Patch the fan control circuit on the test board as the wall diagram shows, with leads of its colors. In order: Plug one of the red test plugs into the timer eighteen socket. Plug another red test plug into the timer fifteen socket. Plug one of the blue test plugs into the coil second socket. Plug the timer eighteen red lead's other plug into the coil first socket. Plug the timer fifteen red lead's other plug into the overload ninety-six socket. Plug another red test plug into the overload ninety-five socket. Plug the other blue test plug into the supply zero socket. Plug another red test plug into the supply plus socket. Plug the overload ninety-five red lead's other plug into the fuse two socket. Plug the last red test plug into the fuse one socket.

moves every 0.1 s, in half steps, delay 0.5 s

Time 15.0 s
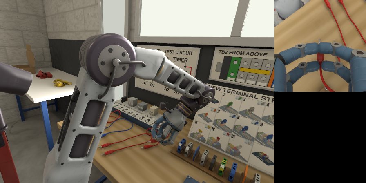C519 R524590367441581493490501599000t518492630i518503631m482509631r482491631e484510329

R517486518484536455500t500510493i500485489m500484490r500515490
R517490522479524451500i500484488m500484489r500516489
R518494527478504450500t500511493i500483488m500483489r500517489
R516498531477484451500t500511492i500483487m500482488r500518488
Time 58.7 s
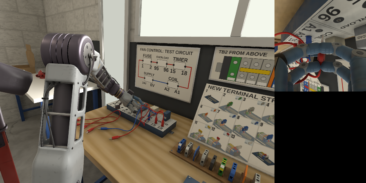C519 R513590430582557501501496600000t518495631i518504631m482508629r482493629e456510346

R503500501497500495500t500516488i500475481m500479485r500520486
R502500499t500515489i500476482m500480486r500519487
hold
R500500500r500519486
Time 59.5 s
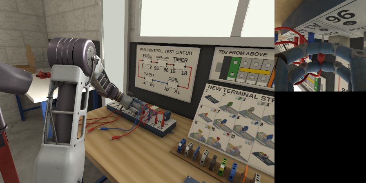C519 R515591429589545495502508600000t518495631i518504631m482508630r482493629e456513352

Rt500519484i500471475m500475479r500525480
Rt500520483i500470473m500473477r500526478
hold
hold
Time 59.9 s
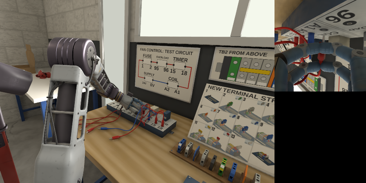C519 R515591429589545495502508600000t518495631i518504631m482508630r482493629e456513352

R501502497
R501502494
R503502493
R502504496
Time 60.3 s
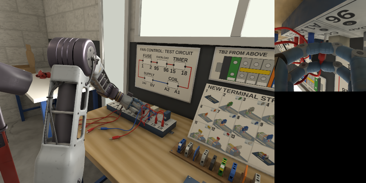C519 R515591429589545495502508600000t518495631i518504631m482508630r482493629e456513352

R501506497
R499508498
R500510500
R498512501
Rm500473477
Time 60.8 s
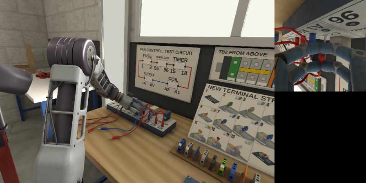C519 R516592428589545495502508600000t518495631i518504631m482508630r482493629e456513352

hold
hold
R499502503503500508500
R496502505506502516500
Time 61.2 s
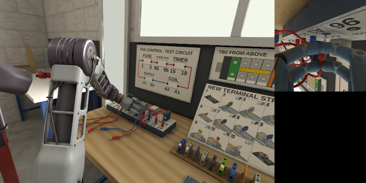C519 R516593428589545495502508600000t518495631i518504631m482508630r482493629e456513352

R493500507506502520500
R491502508507500522500
R493504507507500522500
R493504504505500518500r500526479
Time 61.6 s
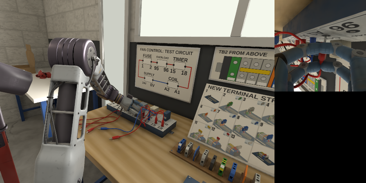C519 R515594428589545495502508600000t518495631i518504631m482508630r482493629e456513353

R493506504504500514500
R496508505504500509500
hold
hold
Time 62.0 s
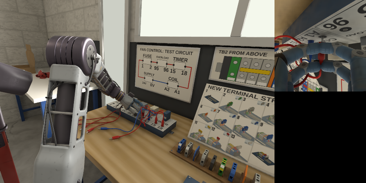C519 R514594429582557497502503600000t518495631i518504631m482508630r482493629e456512350

hold
hold
hold
R498508501
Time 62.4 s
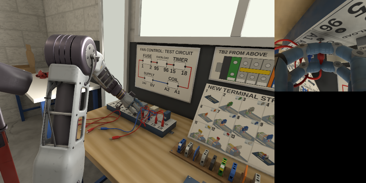C519 R513595430577564498502500600000t518495631i518504631m482508630r482493629e457511348

R498512501
R498518501
R500526500
R503532501
R500534500r500525482
Rm500474480
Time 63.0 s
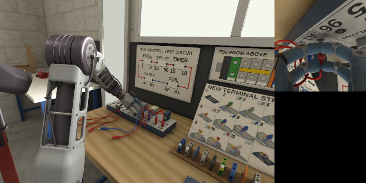C519 R513595430577564498502500600000t518495631i518504631m482508630r482493628e457511348

R497526499m500474481r500524484
R494514499r500524485
R493502500
R493500500r500524484
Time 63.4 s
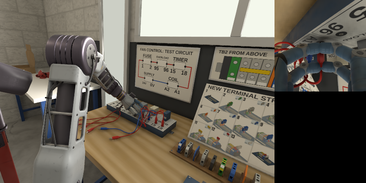C519 R514597430577563498502500600000t518495631i518504631m482508628r482494626e457511349

Rm500473479r500525482
Rm500473478
hold
hold
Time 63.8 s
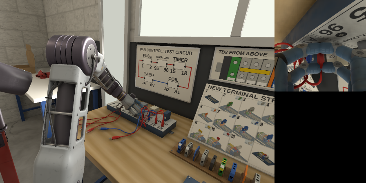C519 R514597430577564499502500600000t518495631i518504631m482508628r482494626e457511349

Rr500524482
R496504501t500513489i500479482m500481486r500516489
R496502501t500498496i500499494m500497496r500500498
Rt500486501i500514499m500510501r500488503
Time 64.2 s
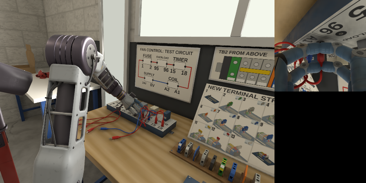C519 R513596430577564498502500600000t518495631i518504631m482508629r482494627e457511348

R494502502501500504500t500486502i500516501m500512501r500486503
R492502503499498510500t500489502m500513502r500486504
R491496501500498514500t500496500m500506501r500494502
R491494501501500519500m500501500
R493494500501500516500r500501500
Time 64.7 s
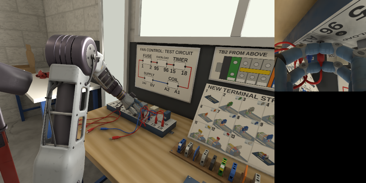C519 R513596430577564498502500600000t518493629i518505629m482509629r482492627e457511348

R496498501499500510500
R497500499501500504500
R498500501
hold
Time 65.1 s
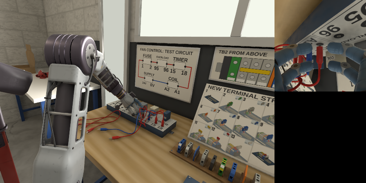C519 R511596430572570499502500600023t518480631i518520631m482521631r482479631e457511347

hold
hold
hold
R503498498t500502500i500498500m500498500r500502500
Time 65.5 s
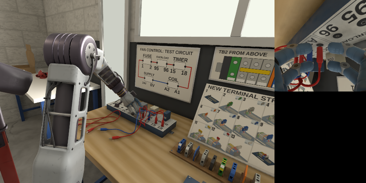C519 R510596430567575499502500600024t518480631i518520631m482520631r482480631e458510346

R505498497t500505500i500495500m500495500r500506500
R505498497i500495500
Rt500504500i500495500m500495500r500506500
Rt500503500i500495500m500495500r500506500
Rt500503500i500495500m500495500r500506500
Rt500503500i500495500m500495500r500506500
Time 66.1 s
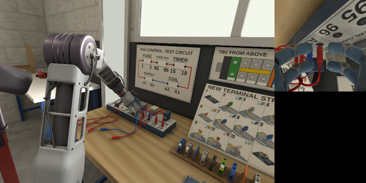C519 R511596430567575499502500600022t518481631i518519631m482519630r482481631e458510345

Rt500504500i500495500m500495500r500506500
Rt500504500i500495500m500495500r500506500
Rt500504500i500495500m500499500r500501499
Rt500504499i500495499m500500499
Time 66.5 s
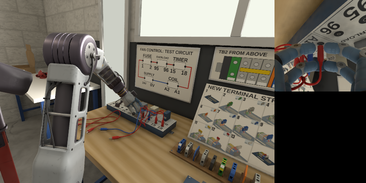C519 R511596430567575499502500600011t518486631i518513631m482513631r482488631e458510345

Rt500505500i500495500
Rt500505499i500494499
Rt500505499
Rt500506499
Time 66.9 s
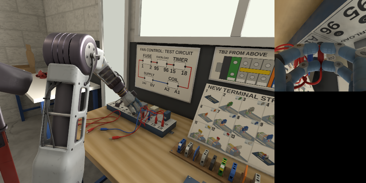C519 R511595430567574499502500600000t518491631i518507631m482510632r482492632e458510345

Rt500503497i500494496m500497498r500503498
Rt500510492i500484489m500487493r500513492
Rt500517486i500474479m500477484r500523483
Rt500522481i500469470m500471475r500530474
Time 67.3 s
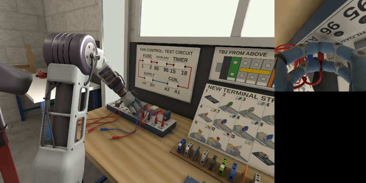C519 R511596430567575499502500600000t518493632i518505632m482510631r482492631e458510345

Ri500469471m500471475
hold
R503500501t500520482
R506500501
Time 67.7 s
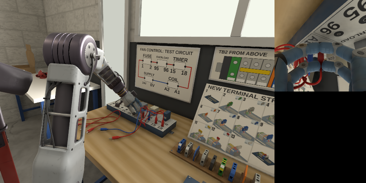C519 R511596430567575499502500600000t518494632i518505632m482510631r482492631e458510345

R506504501
R503510501m500470475
R503520501
R504530499
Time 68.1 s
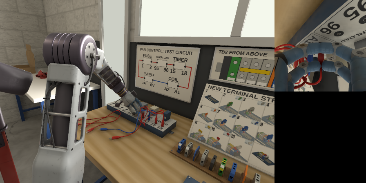C519 R511596430567575499502500600000t518495631i518504631m482510631r482492631e458510345

R506536498498500501500m500470476r500529475
R509536499m500470476r500529477
R511524498i500470473m500474482r500525482
R511520498i500470472
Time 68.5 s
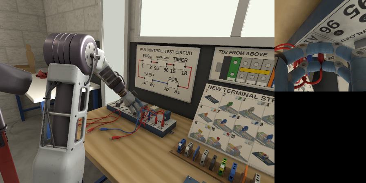C519 R512596430567574499502500600000t518495631i518504631m482510631r482493631e458510345

R508506497
R506494498
R506492498
Rm500474480r500525480
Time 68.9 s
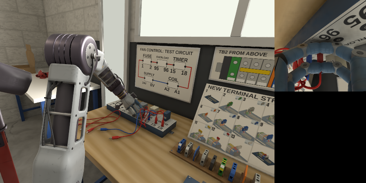C519 R511599430568573499501499600000t518495631i518504631m482507626r482496626e458511347

hold
hold
hold
hold
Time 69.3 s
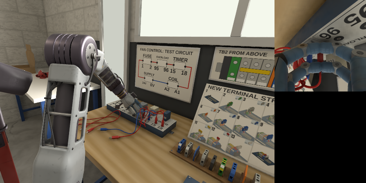C519 R511598430568573499502500600000t518495631i518504631m482507628r482496627e458511346

hold
hold
hold
hold
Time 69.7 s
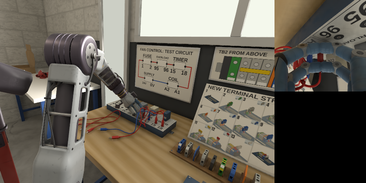C519 R511597430567574499502500600000t518495631i518504631m482507628r482496628e458510346

hold
hold
hold
R502500499
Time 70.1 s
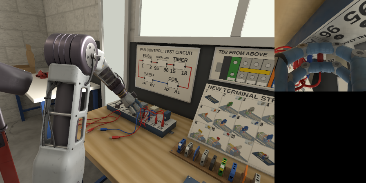C519 R511597430567574499502500600000t518495631i518504631m482506628r482496628e458510346

R502498499t500515487i500476479m500480485r500520485
R502496499t500502495i500493492m500494495r500504496
R502494499t500490499i500510498m500508501r500489501
R504494499t500488500i500514500m500511502r500486502
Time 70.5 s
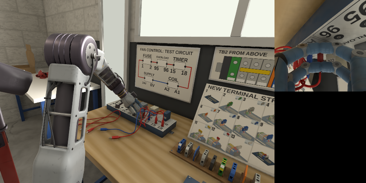C519 R511597430567574499502500600000t518495631i518504631m482506628r482496628e458510346

R507496500r500488503
Rr500493502
R504500499m500503501
hold
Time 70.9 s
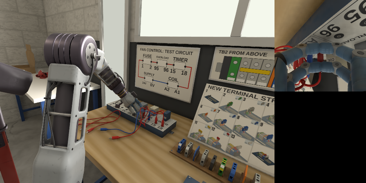C519 R511597430567574499502500600000t518493630i518504630m482507628r482495628e458510346

hold
hold
R497498499t500503500i500499500m500498500r500501500
R496496498501502502500t500506500i500495500m500495500r500505500
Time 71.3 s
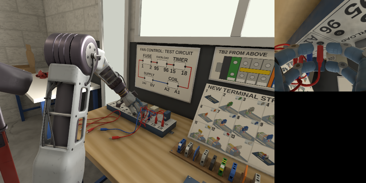C519 R512596430567574499502500600019t518483630i518517630m482517630r482483630e458510346

Rm500495500
R499498498500500500500t500504500i500495500m500495500r500505500
Rt500503500i500495500m500495500r500505500
Ri500495500m500495500r500505500
Rt500503500i500495500m500495500r500505500
Rt500504500i500495500m500495500r500505500
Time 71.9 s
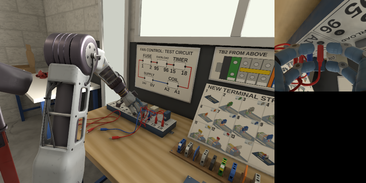C519 R512596430567574499502500600018t518484631i518517630m482517631r482483630e458510345

Rt500504500i500495500m500499500r500501500
Rt500504500i500495500m500500499r500500499
Rt500504500i500495500r500500499
Rt500505499i500494499
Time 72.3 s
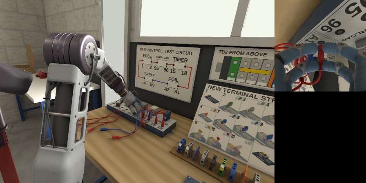C519 R512595429567575499502500600005t518490631i518510630m482510631r482490630e458510345

Rt500506499
Rt500503497i500494496m500497498r500503498
Rt500510492i500484489m500486492r500513492
Rt500516486i500474479m500477483r500523484
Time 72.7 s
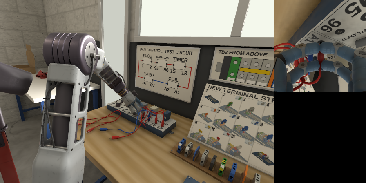C519 R512595429567575499502500600000t518493631i518506631m482509632r482491631e458510345

Rt500521482i500469471m500471475r500529476
Rt500521482
Ri500470472m500470475
hold
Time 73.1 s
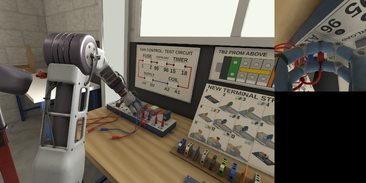C519 R512595429567575499502500600000t518495633i518506633m482509631r482491631e458510345

R501504502
R501510502r500529475
R503518501
R504528499
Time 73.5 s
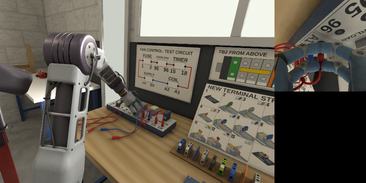C519 R512595429567575499502500600000t518496631i518505631m482509631r482491630e458510345

R507530500r500529476
R506534498
hold
R506522498m500470476
R502510499
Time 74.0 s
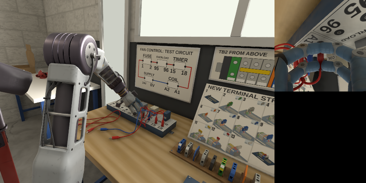C519 R512596430567574499502500600000t518496631i518505631m482509631r482491630e458510345

R499500498
R499498498
hold
Rr500529475
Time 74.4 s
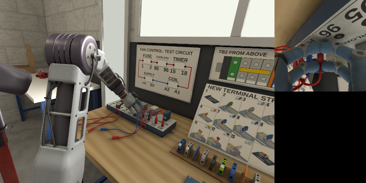C519 R512598430568574499502499600000t518496631i518505631m482509630r482491630e458510346

hold
Rt500519483i500470473
Rt500511490i500480483m500479484r500520484
R497500499t500493497i500502495m500500495r500500495
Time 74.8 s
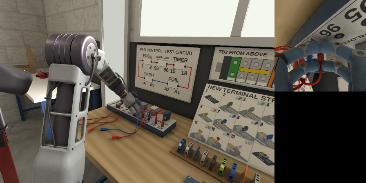C519 R512597430567574499502500600000t518496631i518505631m482509631r482491631e458511346

R491492497t500480500i500520499m500515499r500484499
R481482493501500502500t500480502i500522501m500519500r500481500
R464468483501498509500
R453462469500498522500m500508501r500493501
R452460453498496537500t500498500m500502501
R459466446498492552500
R468472442498492559500
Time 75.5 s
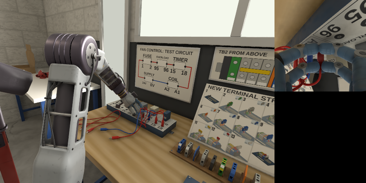C519 R511597430567575499502500600004t518488629i518508628m482511628r482489628e458510346

R475478445498492562500
R482486447496492563500
R487490448496490563500
R490496449495490561500
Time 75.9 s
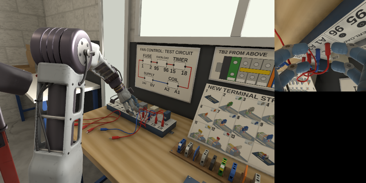C519 R502590424555583500501500600036t518474631i518526631m482527630r482474630e457507335

R494502451493492562500
R497508456492492563500
R501514458491490562500
R502524460491490562500
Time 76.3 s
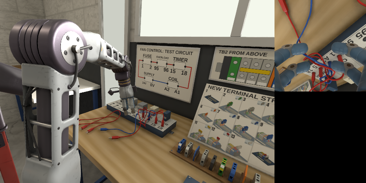C519 R495586412516599501494500600037t518473631i518526631m482527631r482474630e458505323

R503532464489490560500
R506542472488492554500
R506546479489494545500
R504544488494496528500
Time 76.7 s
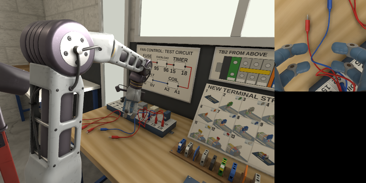C519 R492586402472596497488499599037t518473631i518526631m482527631r482474630e462506325

R501534494498498511500
R499518498
hold
hold
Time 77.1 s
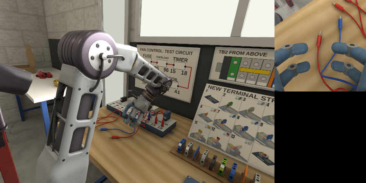C519 R491591395436576488481499598037t518473631i518526631m482527631r482474630e474509335

hold
R492508498499504498500t500505500i500496500m500496500r500503501
R482516495499508498500t500507500i500495500m500495500r500505501
R472522494500514500500i500495500m500495500r500505500
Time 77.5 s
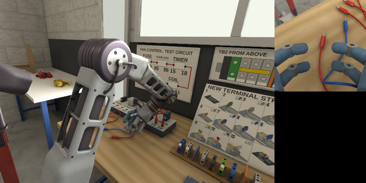C519 R492598393427566485480499598037t518473631i518526631m482527631r482474630e481512341

R469524497500520500500i500495500m500495500r500505500
R468524495499524498500i500495500m500495500r500505500
R468524495499524498500t500501500i500495500m500495500r500505500
R471526496500518500500t500502500i500495500m500495500r500505500
